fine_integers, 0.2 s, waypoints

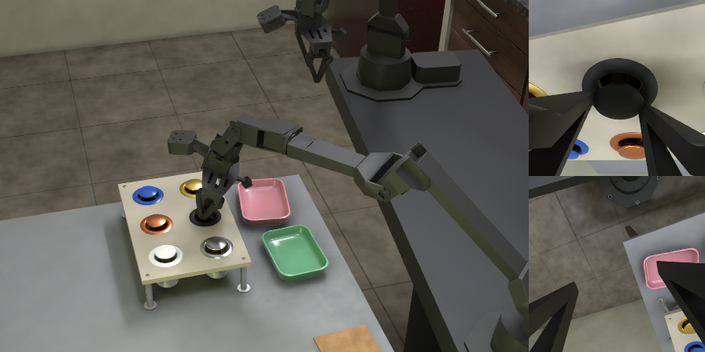R 316 -155 256, 0 -1 -100, -2 100 -1, 66. L 565 70 96, 35 -10 -93, 32 95 2, 37. Camera 671 1409 1131, -13 -80 -58, -99 15 1
31622,-15512,25639,-350,31376,-218,6600,56506,7049,9617,4595,27316,-540,3694

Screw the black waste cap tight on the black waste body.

31611,-15490,25639,-370,31366,-231,6600,56498,7005,9599,10621,26065,-1638,2694
